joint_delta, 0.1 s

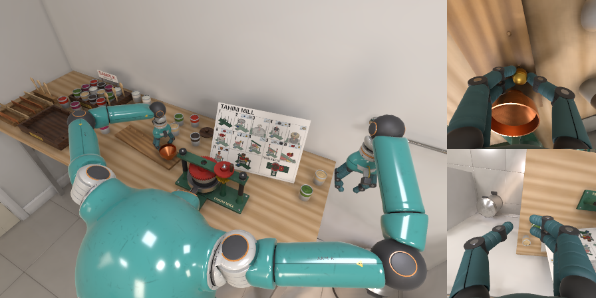R joints 103 98 -65 93 109 -111 -76, 399 -450 312, 0 0 -100, -15 99 0, 27, tips 0 -23 146, 12 21 146, -12 22 147. L joints 75 76 -68 96 -90 80 10, 483 350 35, 1 0 -100, 89 -45 1, 16, tips 0 16 145, 12 -17 147, -12 -17 146. Torso joints 470. Base. Camera -187 -289 926, 64 30 -71, 45 -89 3

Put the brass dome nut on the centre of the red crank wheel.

R500500500500500500500501t500500500i500500500m500500500 L513506508491512517488485t500492497i500507498m500507498 B500500500
